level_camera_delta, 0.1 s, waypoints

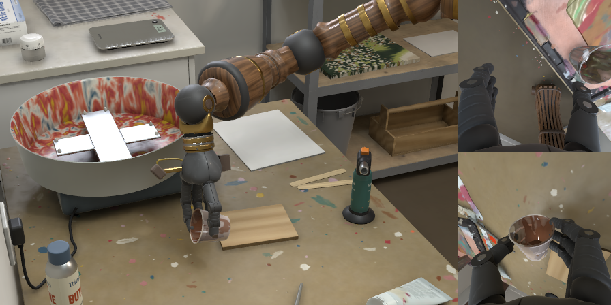R -49 838 1140, 9 91 -40, -34 40 85, 53, tips 0 -38 145, 23 33 147, 0 33 146, -23 31 146. L 622 747 660, 0 100 0, -91 0 42, 126, tips 0 76 145, 23 -74 147, 0 -74 147, -23 -74 147. Camera 924, 0 51 86, 100 1 0

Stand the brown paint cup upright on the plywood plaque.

R528498485465486524486t500504499i500497499m500498499r500499500 L496501499
